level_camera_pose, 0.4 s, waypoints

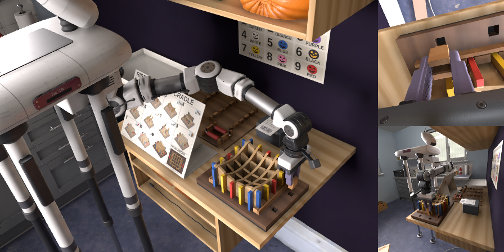R 239 932 856, 0 100 0, -73 0 -68, 23. Base. Camera 1034, -7 62 78, 99 11 0
R560733464500600500427500432023 B500500500

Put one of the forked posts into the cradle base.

R560740464500600500427500432000
